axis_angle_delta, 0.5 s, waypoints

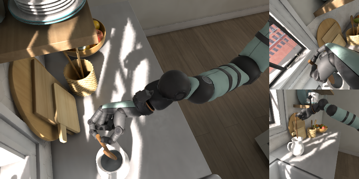R -172 666 366, -65 64 -41, 76 61 -24, 0, tips 15 34 108, 21 54 110, 5 45 62, -12 43 56, -28 40 51. Base. Camera -353 620 860, 52 -14 -84, -26 -97 0

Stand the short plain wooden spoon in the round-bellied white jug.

position: -1.3 1.2 -11.0; rotation: -0.59 -0.80 0.02 7.0; thumb: 0.3 0.8 -0.4; index: -0.1 -0.9 -0.7; middle: 0.0 0.0 0.0; ring: 0.0 0.0 0.0; little: 0.0 0.0 0.0
base: 0.0 0.0 0.0
